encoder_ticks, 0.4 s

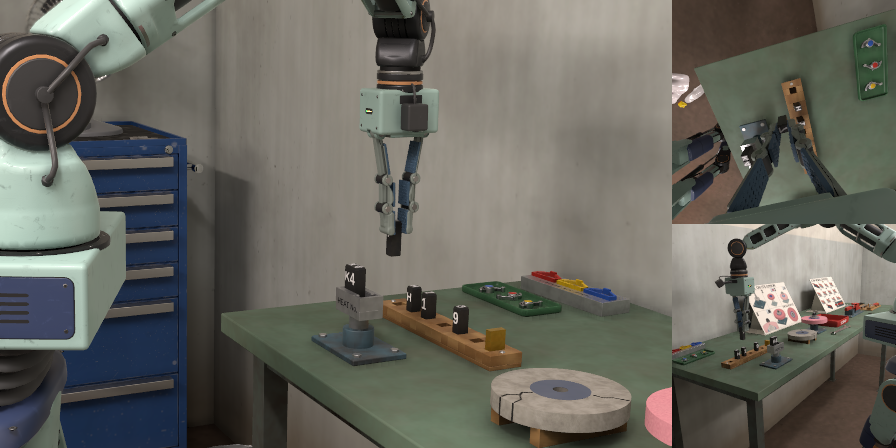R joints -26 52 38 74 -33 65 -48, 440 443 1008, 1 0 -100, 91 41 1, 15. Torso joints 434. Base. Camera 257 -1061 1287, 6 98 -19, 100 -6 3
1753,2635,2477,2893,1675,2784,1507,15,434,0,0,2048

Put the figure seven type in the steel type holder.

1883,2481,2510,3135,1718,2704,1488,0,434,0,0,2048
